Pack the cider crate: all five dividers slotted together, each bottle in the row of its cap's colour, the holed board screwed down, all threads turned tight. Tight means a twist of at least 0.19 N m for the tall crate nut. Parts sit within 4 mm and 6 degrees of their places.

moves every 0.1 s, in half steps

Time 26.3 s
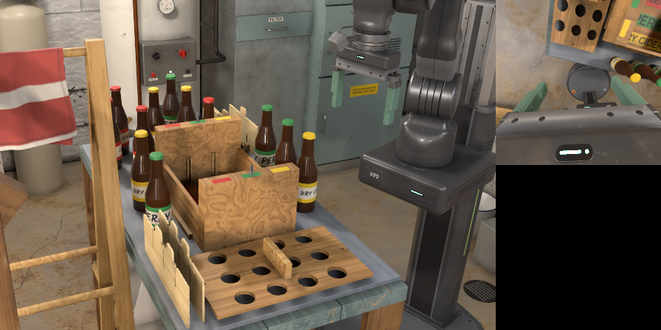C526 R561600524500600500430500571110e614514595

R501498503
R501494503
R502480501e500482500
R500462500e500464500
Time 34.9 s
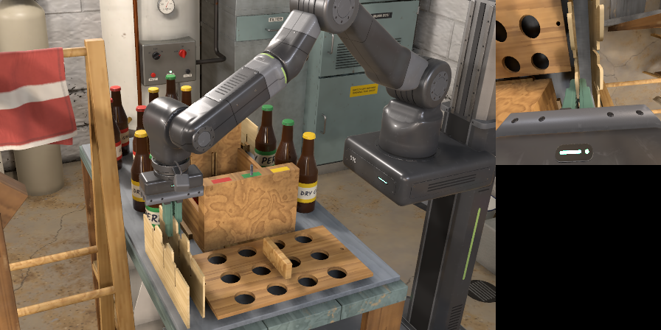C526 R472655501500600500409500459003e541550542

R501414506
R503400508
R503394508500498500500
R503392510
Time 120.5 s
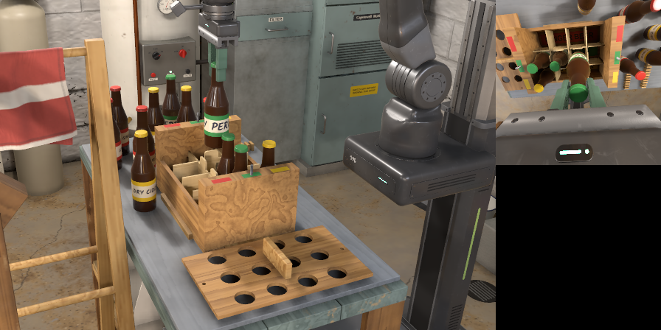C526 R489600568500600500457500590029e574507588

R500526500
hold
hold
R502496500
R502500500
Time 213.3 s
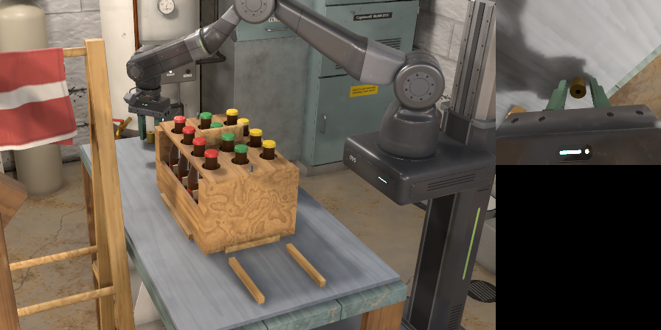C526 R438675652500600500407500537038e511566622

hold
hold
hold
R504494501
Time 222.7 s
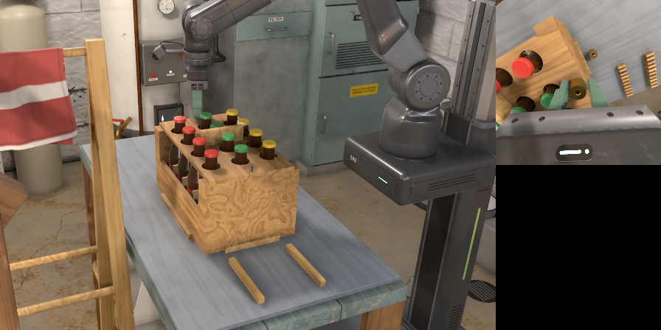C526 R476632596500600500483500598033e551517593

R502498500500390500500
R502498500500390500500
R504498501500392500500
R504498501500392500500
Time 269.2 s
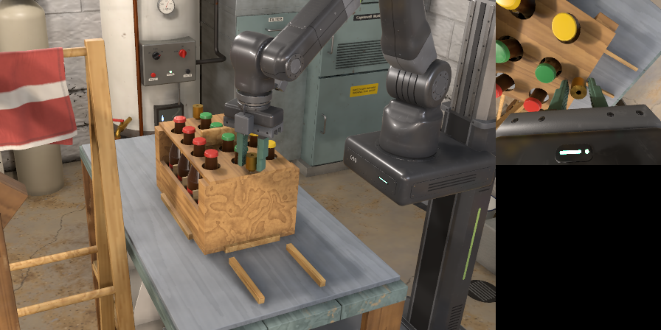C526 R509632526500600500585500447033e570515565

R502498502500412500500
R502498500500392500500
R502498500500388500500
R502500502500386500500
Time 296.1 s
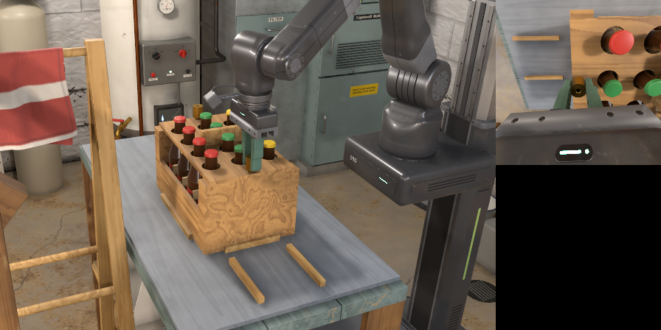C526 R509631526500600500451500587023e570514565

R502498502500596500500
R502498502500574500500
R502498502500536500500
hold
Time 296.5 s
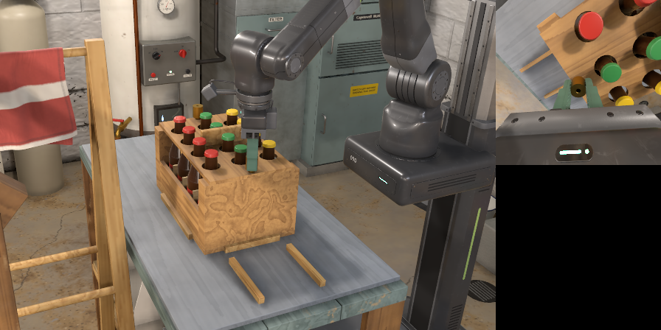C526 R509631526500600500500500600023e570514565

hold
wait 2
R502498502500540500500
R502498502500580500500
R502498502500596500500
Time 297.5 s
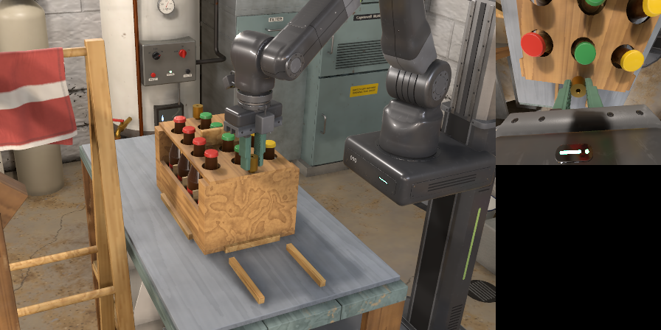C526 R509631526500600500582500557023e570514565

R502498502500526500500
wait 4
R502500502
hold
hold
R502500502500502500526
hold
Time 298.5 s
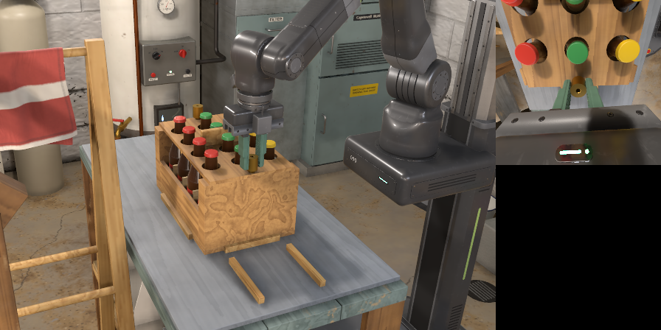C526 R509631526500600500588500547024e570514565

hold
hold
hold
hold
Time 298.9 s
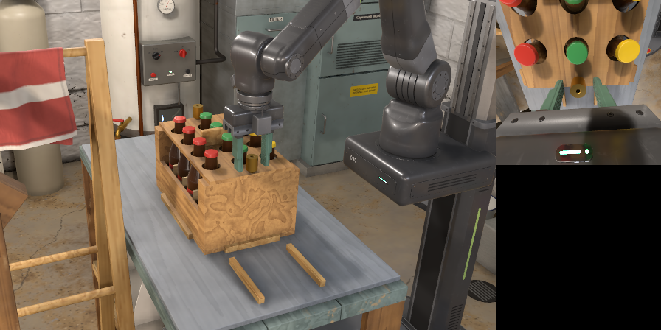C526 R509632526500600500588500547050e570515565

R502484502
R502458502
R504430502500498500500
R508406503500494500500
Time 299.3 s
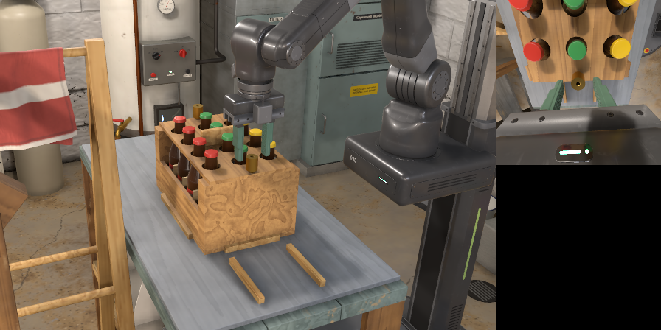C526 R509624526500600500588500547050e573512568

R517412508500484500500
R530438516500472500500
R540466521500464500500
R542474521500462500500
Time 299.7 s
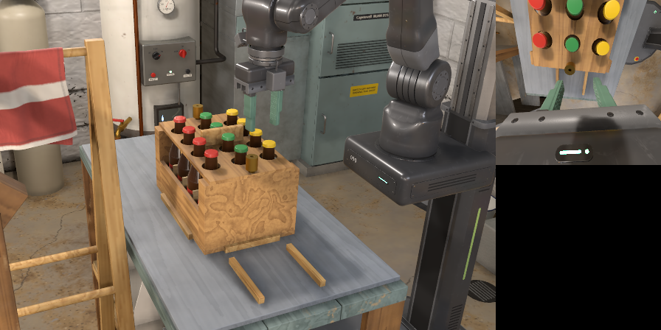C526 R514610528500600500580500560050e582507575

R542476521500462500500
R542478519502462500500
R536482517502468500500
R527484513500476500500
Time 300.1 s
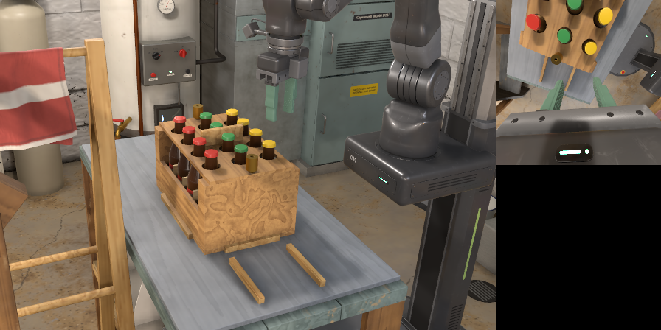C526 R523605533499600500559500581050e589504581

R517490510500484498500
hold
hold
hold
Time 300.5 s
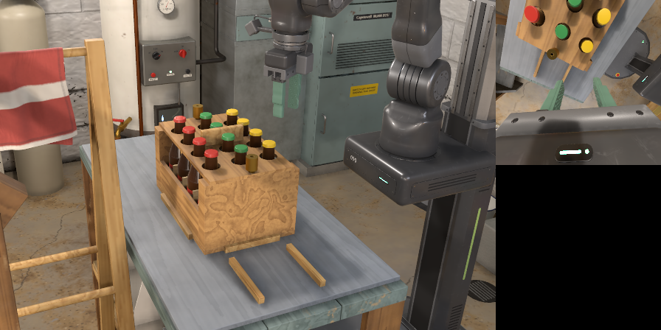C526 R525604534500600500553500585050e591503583

hold
hold
hold
hold
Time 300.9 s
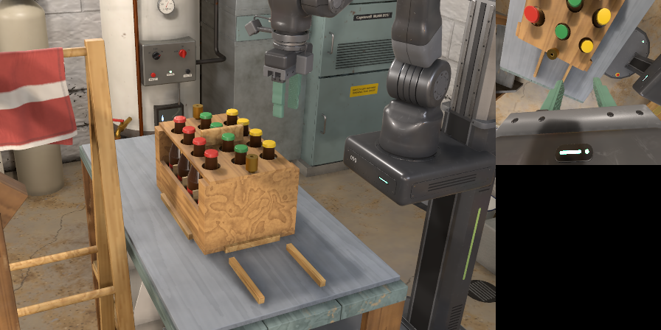C526 R525604534500600500553499585050e591503583

hold
hold
hold
hold
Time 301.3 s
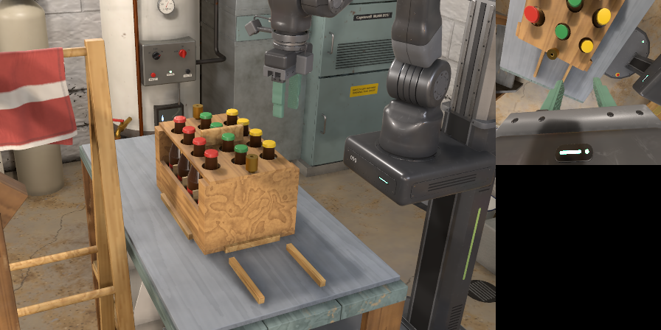C526 R525604534500600500553499585050e591503583

done
